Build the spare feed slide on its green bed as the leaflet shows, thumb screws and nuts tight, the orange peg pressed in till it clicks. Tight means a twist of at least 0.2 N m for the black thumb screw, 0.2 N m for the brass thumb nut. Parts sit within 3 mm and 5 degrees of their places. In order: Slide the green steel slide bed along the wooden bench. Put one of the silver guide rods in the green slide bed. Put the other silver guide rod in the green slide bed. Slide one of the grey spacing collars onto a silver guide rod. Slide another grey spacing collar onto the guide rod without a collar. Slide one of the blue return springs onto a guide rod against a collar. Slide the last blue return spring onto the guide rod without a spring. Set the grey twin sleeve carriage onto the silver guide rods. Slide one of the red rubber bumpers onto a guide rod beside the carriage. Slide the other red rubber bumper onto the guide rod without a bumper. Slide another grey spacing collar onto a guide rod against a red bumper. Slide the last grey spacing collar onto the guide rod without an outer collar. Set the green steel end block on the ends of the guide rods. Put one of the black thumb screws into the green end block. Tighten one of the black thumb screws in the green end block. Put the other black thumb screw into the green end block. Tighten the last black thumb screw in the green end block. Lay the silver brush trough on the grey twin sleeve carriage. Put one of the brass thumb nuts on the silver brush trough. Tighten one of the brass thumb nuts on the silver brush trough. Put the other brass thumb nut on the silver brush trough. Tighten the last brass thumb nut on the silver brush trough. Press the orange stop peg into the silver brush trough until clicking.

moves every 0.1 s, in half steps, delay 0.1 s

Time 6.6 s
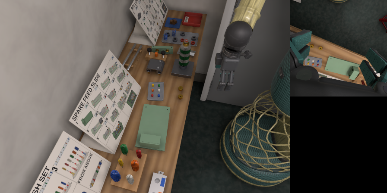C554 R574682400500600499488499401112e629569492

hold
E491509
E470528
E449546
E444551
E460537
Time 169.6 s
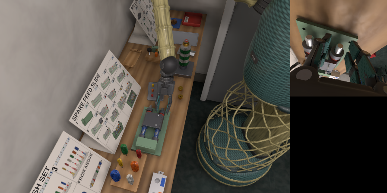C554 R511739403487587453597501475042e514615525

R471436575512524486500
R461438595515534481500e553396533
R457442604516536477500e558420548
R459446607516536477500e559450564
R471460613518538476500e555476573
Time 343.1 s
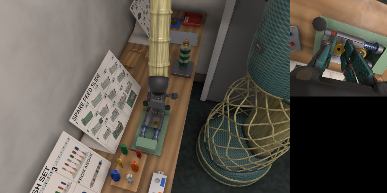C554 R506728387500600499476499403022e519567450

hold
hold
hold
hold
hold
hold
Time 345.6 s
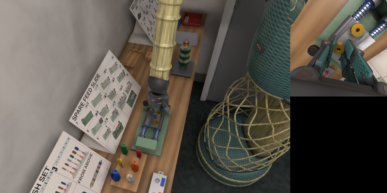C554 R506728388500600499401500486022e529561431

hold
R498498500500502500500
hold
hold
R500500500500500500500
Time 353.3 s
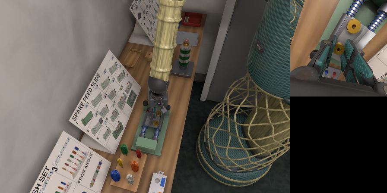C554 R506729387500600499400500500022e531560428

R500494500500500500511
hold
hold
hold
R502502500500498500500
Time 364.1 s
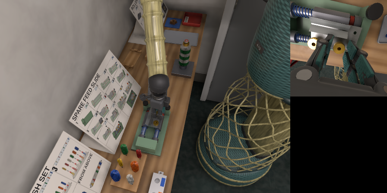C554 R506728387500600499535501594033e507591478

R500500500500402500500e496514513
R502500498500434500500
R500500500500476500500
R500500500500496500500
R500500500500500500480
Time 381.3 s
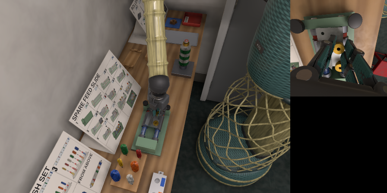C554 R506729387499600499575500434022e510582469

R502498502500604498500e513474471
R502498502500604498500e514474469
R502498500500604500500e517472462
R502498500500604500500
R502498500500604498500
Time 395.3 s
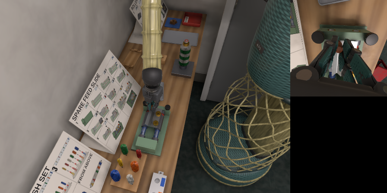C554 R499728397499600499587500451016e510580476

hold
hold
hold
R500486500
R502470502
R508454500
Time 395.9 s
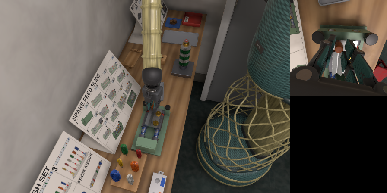C554 R499728397499600499587500451024e510579477

R514442501500500500537e515464526
R523434504
R532430508
R540428507e527448525
R540430505502502498500
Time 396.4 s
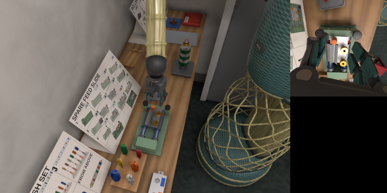C554 R504711398499600499587500451061e516567482

R531444504
R521462502
R511482502
hold
hold
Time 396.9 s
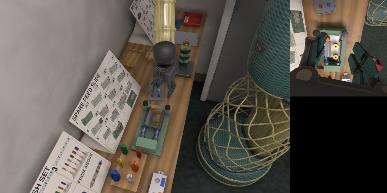C554 R512698399500600499587500451061e522558487

hold
hold
hold
hold
hold
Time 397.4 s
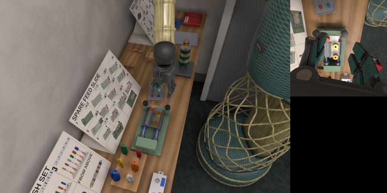C554 R512698400500600499587500451061e521558487

hold
hold
hold
hold
hold
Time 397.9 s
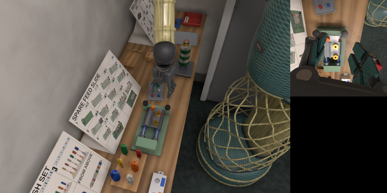C554 R512698400500600499587500451061e521558487

done
